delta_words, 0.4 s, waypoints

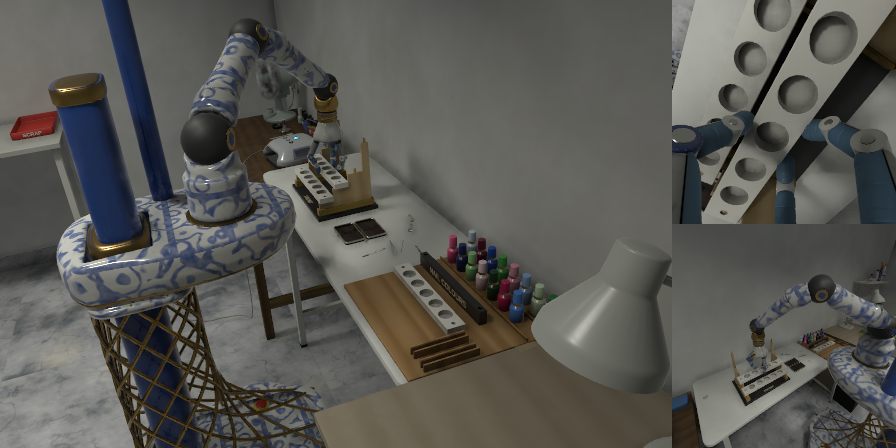R -77 675 1688, -4 100 0, 95 4 32, 43, tips 0 -38 147, 21 14 145, -21 14 144. Base. Camera 778, -4 46 89, 100 9 0

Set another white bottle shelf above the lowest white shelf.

R right 0 open 6t500496500i502501500m497502500
